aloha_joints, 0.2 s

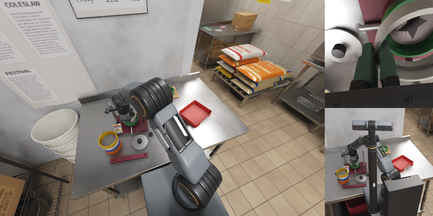R joints -25 39 94 0 48 -58, 511 211 120, 0 0 -100, 99 -12 0, 8. Torso joints 581. Base. Head -18 48. Camera 15 142 747, 63 -21 -75, -31 -95 0
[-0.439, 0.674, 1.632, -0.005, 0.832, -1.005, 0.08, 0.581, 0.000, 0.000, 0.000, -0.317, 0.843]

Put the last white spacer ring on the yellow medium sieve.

[-0.512, 0.590, 1.691, -0.004, 0.857, -1.028, 0.00, 0.581, 0.000, 0.000, 0.000, -0.316, 0.843]
